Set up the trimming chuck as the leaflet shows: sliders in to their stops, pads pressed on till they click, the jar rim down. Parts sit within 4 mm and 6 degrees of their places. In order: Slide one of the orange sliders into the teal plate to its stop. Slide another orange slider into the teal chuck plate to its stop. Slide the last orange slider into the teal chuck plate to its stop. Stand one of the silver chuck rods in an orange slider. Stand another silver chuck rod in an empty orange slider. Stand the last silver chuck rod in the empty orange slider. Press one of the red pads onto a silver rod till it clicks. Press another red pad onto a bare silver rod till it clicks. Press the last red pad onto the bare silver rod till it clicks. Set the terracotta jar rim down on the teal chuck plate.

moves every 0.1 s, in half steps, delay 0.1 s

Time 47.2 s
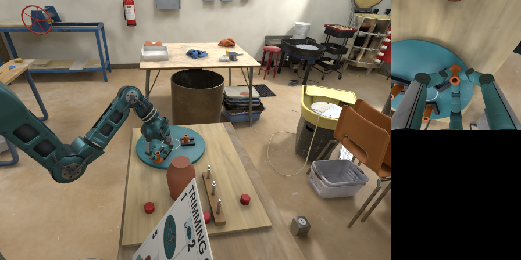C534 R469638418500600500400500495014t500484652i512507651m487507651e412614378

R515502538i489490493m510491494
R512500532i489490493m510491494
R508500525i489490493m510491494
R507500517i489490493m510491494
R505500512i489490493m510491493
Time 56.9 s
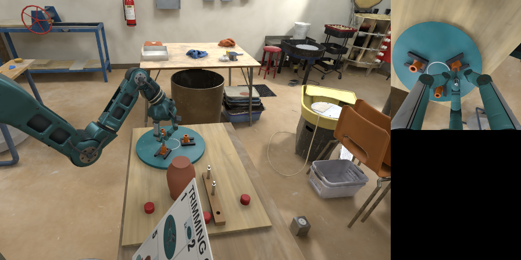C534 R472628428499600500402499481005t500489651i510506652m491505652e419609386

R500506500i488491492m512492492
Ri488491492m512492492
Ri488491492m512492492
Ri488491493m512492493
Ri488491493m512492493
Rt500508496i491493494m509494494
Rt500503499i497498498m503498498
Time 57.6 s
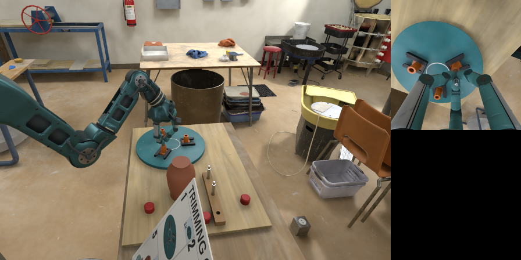C534 R472629428499600500402499481006t500489652i510506652m491505652e418609386

R500498500t500499500i501500500m499500500
R500496500t500499500
R500494500t500498500i501501500m499501500
R500484500t500498500i502501500m498501500
R500472500t500494499i505503499m494504499
R503450497t500490500i508505500m491505500
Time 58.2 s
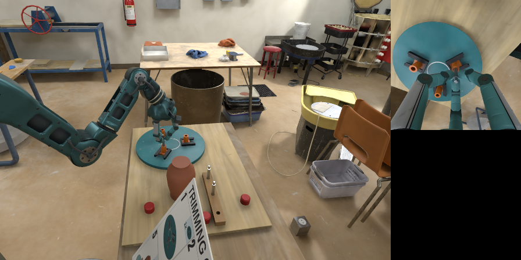C534 R472626428499600500402499481011t500486652i512507653m489506653e419609386

R509434495500502500500t500492500m492505500
R529436482500508500500t500495501
R553450466500514500500
R575470452500518500500
R586488443500522500500
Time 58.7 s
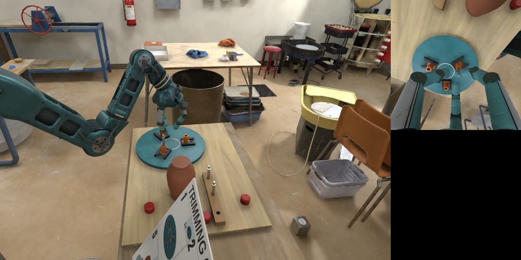C534 R483611421500600501400500490030t500477652i520512653m480511652e431601390

R585496433500526500500
R581498428499526499500
R574500421499526499500
R568500416499526499500
R559500410499524499500
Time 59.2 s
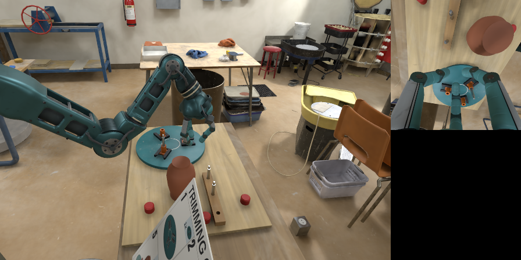C534 R505611400499600500401499515030t500477652i520512653m480511652e443597382

R552502408500524497500
R545516412500522497500
R536532423500520500500
R525554446500514500500
R513566470499508499500
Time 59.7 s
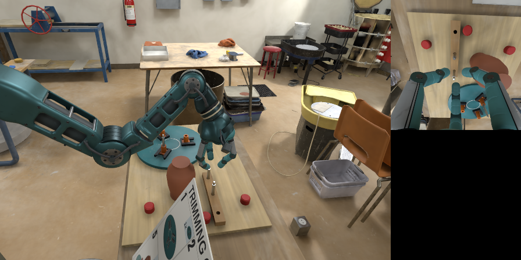C534 R516618379500600501406499534030t500477652i520512653m480511652e447597371

R505554488
R502536496
R500516500
hold
R500500500
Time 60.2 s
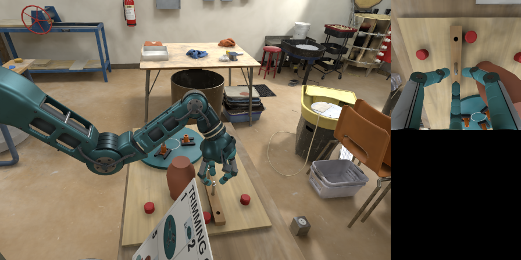C534 R517626377500600500406500535030t500477652i520512653m480511652e444600369

hold
Rt500503500i497498500m502499500
R497506500500502500500t500505500i495497500m504498500
R497516500t500505500
R499528499t500505500i495497500m504498500
R500536500t500505500i495497500m504498500
